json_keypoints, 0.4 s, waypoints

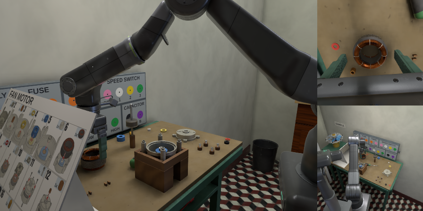R 717 103 72, 0 -1 -100, -96 28 0, 102. Base. Camera 243 608 381, 41 -88 -24, -91 -42 -1
{"arm": {"points": [716.4, 103.3, 191.7, 775.4, 85.7, 71.9, 657.9, 119.4, 71.5]}, "base": [0.0, 0.0, 0.000]}

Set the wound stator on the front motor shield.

{"arm": {"points": [716.6, 103.9, 168.4, 775.8, 86.4, 48.6, 658.2, 120.1, 48.1]}, "base": [0.0, -0.1, 0.000]}
